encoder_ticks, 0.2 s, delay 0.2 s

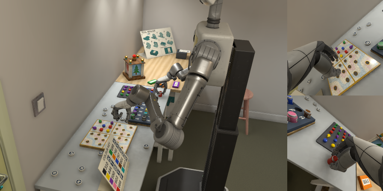R joints -31 54 -22 116 2 -34 49, 332 -442 36, 0 0 -100, 100 0 0, 25, tips 15 29 135, 25 70 135, 7 71 136, -11 44 71. L joints 17 43 -57 127 4 -76 62, 485 157 141, 1 -1 -100, -98 18 -1, 37, tips 14 -24 134, 26 -78 135, 7 -78 135, -11 -44 71. Torso joints 877. Base. Camera 159 1407 990, 14 -87 -47, -98 -19 4
1698,2662,1797,3367,2076,1666,2608,25,15,29,135,25,70,135,7,71,136,-11,44,71,2237,2539,1400,3489,2094,1187,2753,37,14,-24,134,26,-78,135,7,-78,135,-11,-44,71,877,0,0,2048

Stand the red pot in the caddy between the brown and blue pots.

1697,2662,1798,3368,2076,1665,2608,7,16,42,132,25,66,134,6,64,134,-11,44,68,2237,2539,1400,3489,2094,1187,2753,37,14,-24,134,26,-78,135,7,-78,135,-11,-44,71,877,0,0,2048
